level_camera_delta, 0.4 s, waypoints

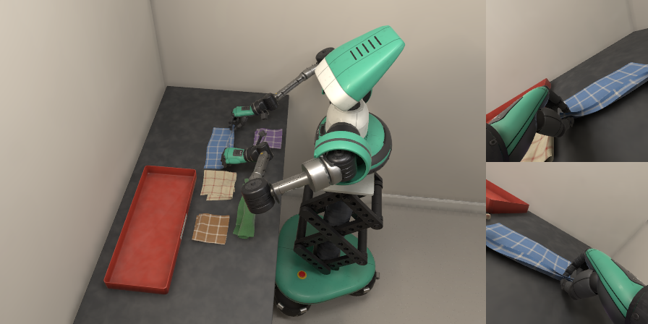R -49 1359 1464, -38 91 -14, -92 -37 11, 0, tips 15 41 123, 16 55 124, 7 45 63, -10 43 56, -22 42 51. L -75 1356 1245, -34 91 21, 92 37 -11, 0, tips 15 -41 123, 17 -55 124, 6 -45 63, -10 -43 56, -22 -42 51. Base. Camera 2229, 0 74 68, 100 0 0

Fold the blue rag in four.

R503500499499500493500t501507498i501492497m500500504r500499503l500499502 L503500500499500493500t501494497i501507497m500501504r500503503l501501501 B500500500
